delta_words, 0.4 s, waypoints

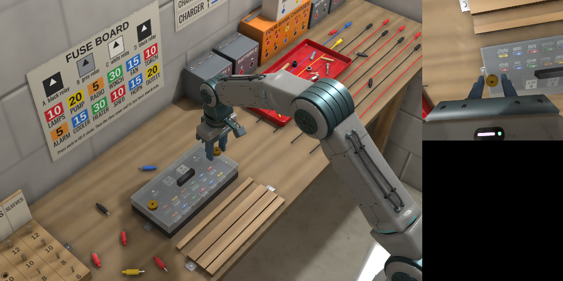R 26 1079 996, 0 100 0, -70 0 -72, 38. Base. Camera 1150, 1 72 69, 100 -1 0

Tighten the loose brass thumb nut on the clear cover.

R right 1 ccw 49 close 1 B500500500
